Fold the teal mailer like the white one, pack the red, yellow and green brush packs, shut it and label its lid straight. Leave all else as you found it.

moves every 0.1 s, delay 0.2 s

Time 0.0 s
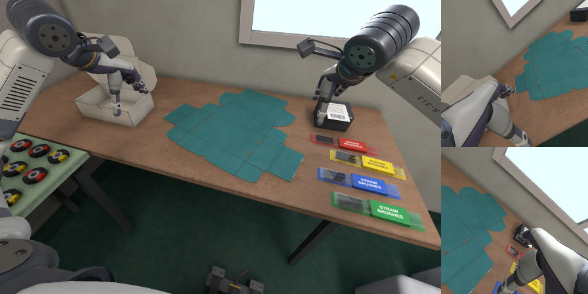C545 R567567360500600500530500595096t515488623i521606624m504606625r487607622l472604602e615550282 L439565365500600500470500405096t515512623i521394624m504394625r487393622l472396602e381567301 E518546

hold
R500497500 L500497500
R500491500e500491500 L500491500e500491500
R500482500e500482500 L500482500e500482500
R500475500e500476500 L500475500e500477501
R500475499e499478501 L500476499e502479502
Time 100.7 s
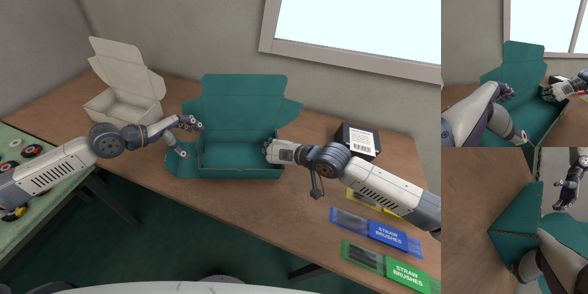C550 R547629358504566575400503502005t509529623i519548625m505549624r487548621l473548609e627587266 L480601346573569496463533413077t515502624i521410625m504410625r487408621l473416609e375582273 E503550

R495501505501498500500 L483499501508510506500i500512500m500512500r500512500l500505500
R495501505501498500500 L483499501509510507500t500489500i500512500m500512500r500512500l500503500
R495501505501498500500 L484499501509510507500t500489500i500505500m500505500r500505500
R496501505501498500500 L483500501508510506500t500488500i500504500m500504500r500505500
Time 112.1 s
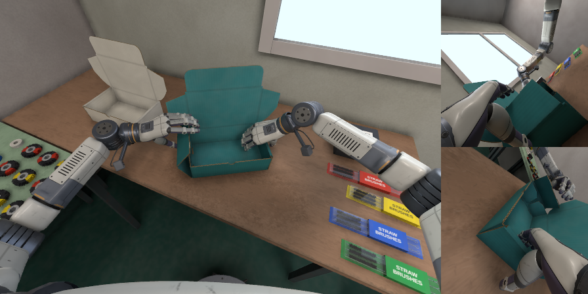C550 R537631367499594535401504487084t515497625i521596626m504596625r488597622l472597606e611583293 L474608356573562528434575506096t515514622i521394624m504394626r487393622l472396602e391603274 E503550

L508503501
L502502502501500500500t501497501
L500502502t501496501
Lt501497500
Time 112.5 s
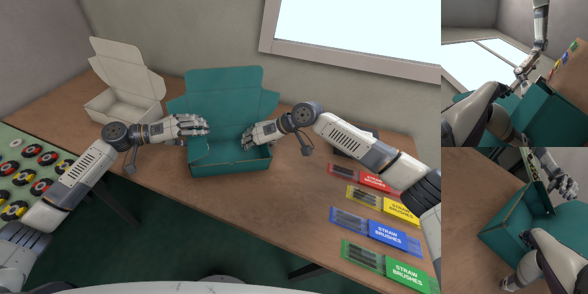C550 R537631367499594535401504487084t515497625i521596625m504596625r488597622l472597606e610583293 L480608356572559536433573515096t514511623i521394624m504394626r487393622l472396602e393606274 E503550

hold
Lt502498500
Ri503503500
Lt501505499i500512501m500512499r500512500l501509505
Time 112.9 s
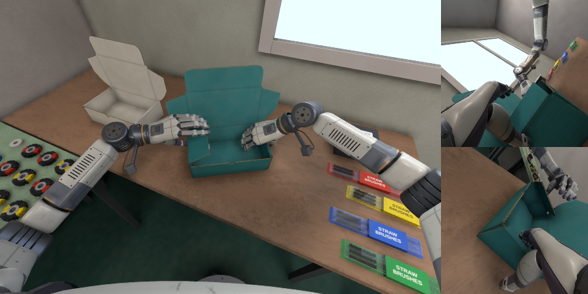C550 R537631367499594535401504487084t515497625i521596625m504596625r488597622l472597606e611583293 L480608356572559536433573515096t515509623i521394624m504394626r487393622l472396602e393606274 E503550

L499503502m500512500e499498500
L497504502500501499500t500504499i500512500m500512500r500511500l500510505e499499499
L496505502500501498500i500511500m500512500r500511500l500511503
L497505502t500501500i500511500m500512500r500512500l500505502
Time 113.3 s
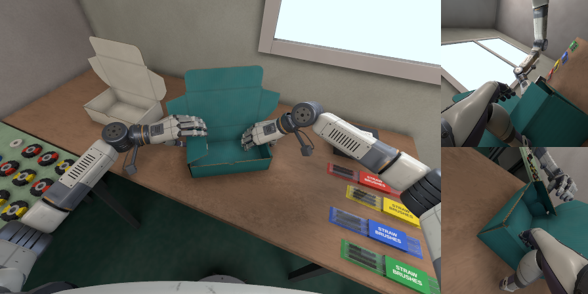C550 R537631367499594535401504487084t515497625i521596626m504596625r488597622l472597606e610583293 L480609356572559536433573515094t515514622i521406625m504405625r488404622l473406607e393606274 E503550

L498505502t500496501i499500500m500498500r500504500
L498505503500500499500t500492502i500497500m500494500l500498500
Ri504504499 L498505503t500491503i500501500m500498500r500500499l500501500
L498504502500500499500t500492503i500504500r500503500l500504500
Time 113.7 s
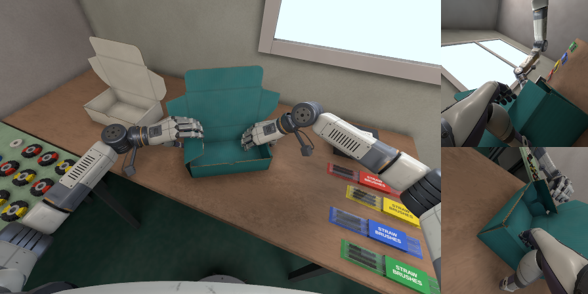C550 R537631367499594535401504487084t515497625i521596626m504596625r488597622l472597606e611583293 L478610356573558535434574515086t515514622i521414625m504412626r488414622l473411609e393606273 E503550

L498504502t500490503i500507500m500507500r500507500l499506499
L499505502
L499505503i500504500r500504500l499502498
L499504503t500495501i500503500m500503500r500503500l500501499
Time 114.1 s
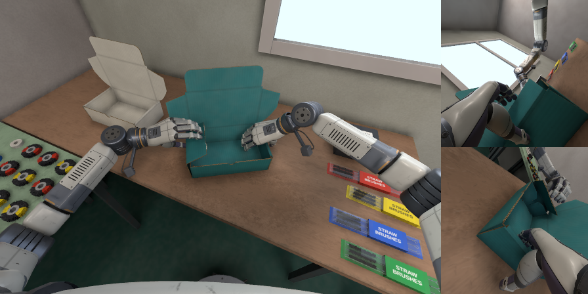C550 R537631367499594535401504487084t515497625i521596625m504596625r488597622l472597606e611583293 L477611356574557536435574515072t515504625i521418625m504415625r488419622l473419611e394607273 E503550

L499504502l500502500
L500504502499500502500i500502500r500502500
L501505503499499504500t501498500m500502500r500502500
L502504503499497507500t501498500l500501500
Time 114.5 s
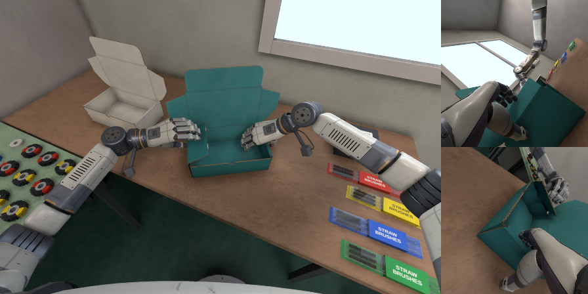C550 R537631367499594535401504487084t515497625i521596625m504596625r488597622l472597606e611583293 L477612357574557536435574515064t514499626i521422625m504418626r488422622l473421609e394607273 E503550

L504504503498496510500i500501500
L506503503497495512500t500498500i500502500r500501500l500502500
L506503503497495514500m500501499
L506504503497495515500r500501500
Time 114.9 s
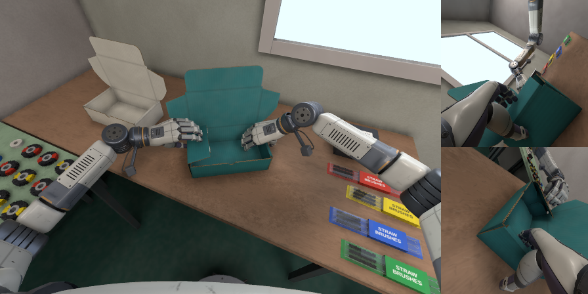C550 R537631367499594535401504487084t515497625i521596625m504596625r488597622l472597606e611583293 L478614357565567537426566511061t515497626i521423626m504420626r488424622l473422609e391604274 E503550

L505505504497494515500i500501500m500501500r500501500l500501500e488475516
Ri503503500 L505505504497494516500e491476517
L505505503497494516500t501499499r500501500e496480517
L505505503497494515500i500501500m500501500e500485517
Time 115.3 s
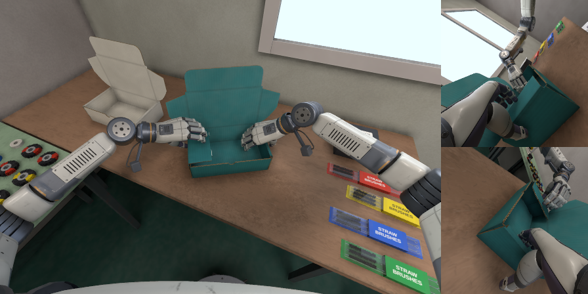C550 R537631367499594535401504487084t515497625i521596625m504596625r488597622l472597606e610583293 L479616358545581538412548501058t514496626i521424626m504421625r488425622l473423609e386595279 E503550

L504507503497494515500t501498500i500502500r500501500l500501500
L504509504497494516500t500496500i500503500m500503500r500503500l500503500
L504510504497494516500i500503500m500503500r500503500l500503500
L503509504497495512500
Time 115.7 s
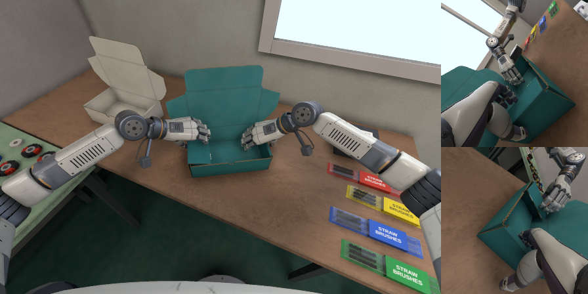C550 R537631367499594535401504487084t515497625i521596625m504596625r488597622l472597606e611583293 L480618359522590538404527492056t515495625i521426625m504422625r488426622l473424609e386588286 E503550

Lt501496500i500504500m500503500r500503500l500503500
hold
L500502502500500500500t501495499i500504499m500503499r500503500l500503500
Lt501493500i500505499m500503500r500503500l500503500
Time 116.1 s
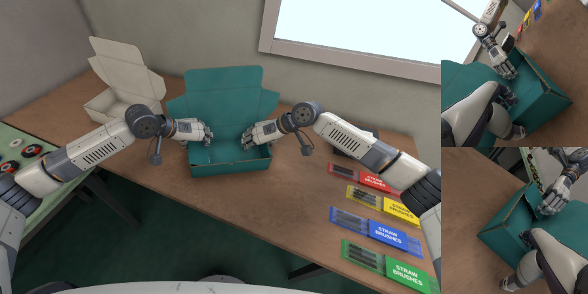C550 R537631367499594535401504487084t515497625i521596625m504596625r488597622l472597606e610583293 L481620359507593536402513486050t515493625i521428626m504426625r488430622l473428609e389587292 E503550

Lt501493500i500505499m500504500r500503500l500504500
Lt500494500m500504500r500504500l500504500
Lt500496500i500502500m500502500
Lt500497499
